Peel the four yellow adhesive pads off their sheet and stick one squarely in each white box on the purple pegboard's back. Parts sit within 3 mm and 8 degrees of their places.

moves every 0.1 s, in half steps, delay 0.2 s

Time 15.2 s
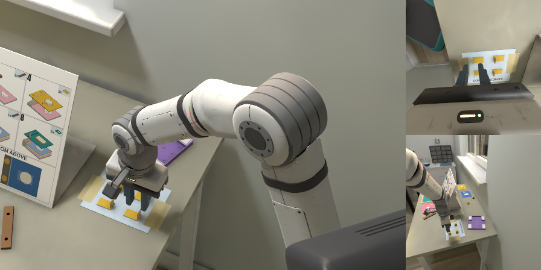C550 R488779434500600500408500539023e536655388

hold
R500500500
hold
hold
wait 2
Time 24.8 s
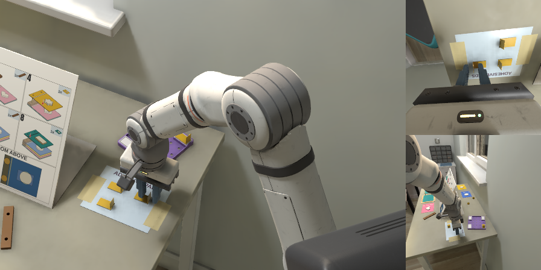C550 R493789446500600500408500540021e534661399

hold
hold
R500500500
hold
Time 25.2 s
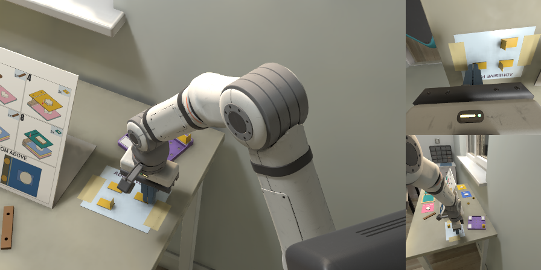C550 R493790446500600500408500540000e533661399

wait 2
R500494500
R500484500
R501470507500504500500
R503458517500508500500
R509454537500518500500
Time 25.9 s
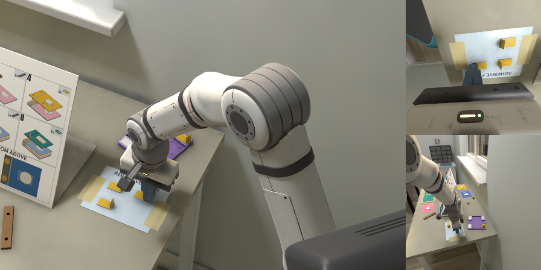C550 R493787446500600500409500541000e535660398

R512456559500526500500
R515468576500532500500
R515484580500532500500
R513500566500522500500
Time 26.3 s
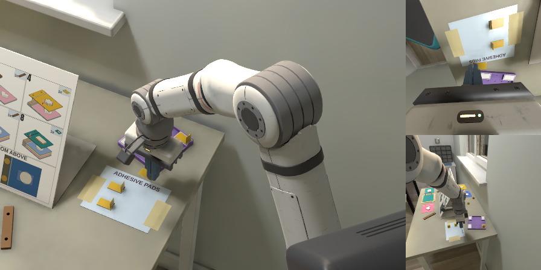C550 R495778458500600500417500556000e538660400

R508512544500512500500
R504514520
R501512507
hold
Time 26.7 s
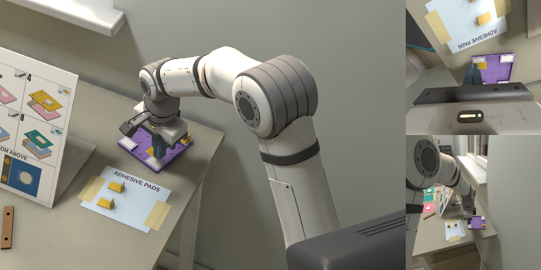C550 R497779468500600500424500565000e538664406

R500502500
hold
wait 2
R501510498
R500518496
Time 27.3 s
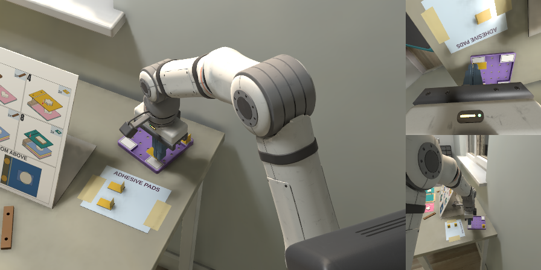C550 R497780468500600500424500565000e538664407

R499524497
R501524498
R501524498
R500520500
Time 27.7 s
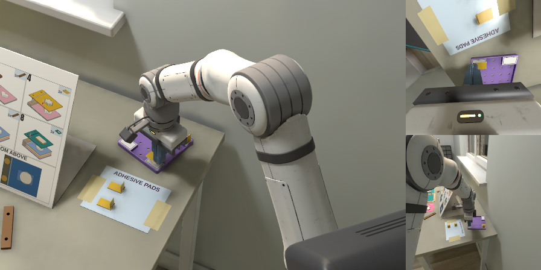C550 R497785467500600500424500565000e536665408

R500512500
R500506500
hold
hold
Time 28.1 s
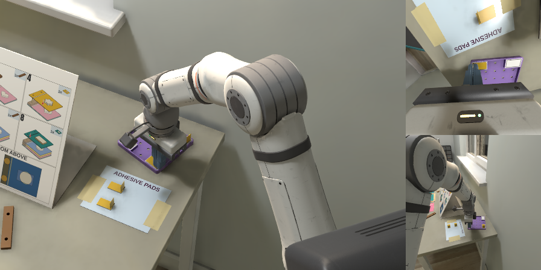C550 R497788467500600500424500565000e535667410

R500502500500498500522
hold
hold
hold
hold
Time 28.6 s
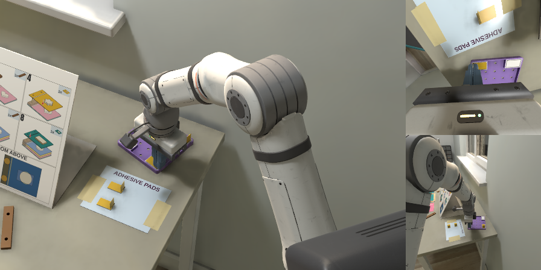C550 R497788467500600500423500564012e535667410

hold
R500502500
R500506500
R500510500
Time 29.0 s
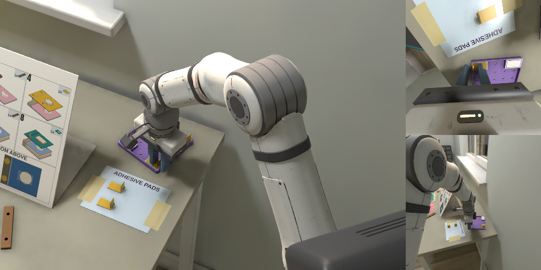C550 R497788467500600500423500564022e535667410

R500510500
hold
R501510498
hold
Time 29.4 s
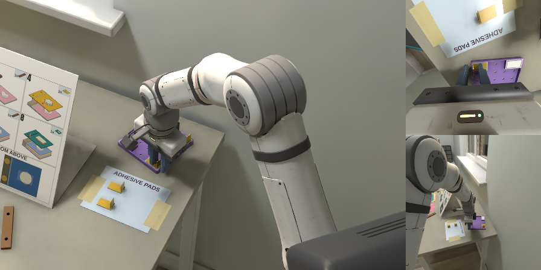C550 R497789467500600501423499564022e535667410

hold
R501500498
R499488497
R493468492499498497500
R484452482500494500500
R466456460500486500500
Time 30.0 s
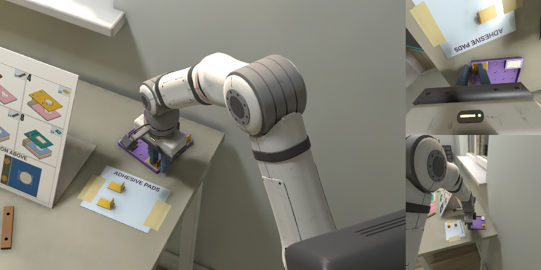C550 R497787467500600500423500564022e536666408

R449468440500480500500
R439480429500476500500
R435490427500474500500
R439502429498476499500
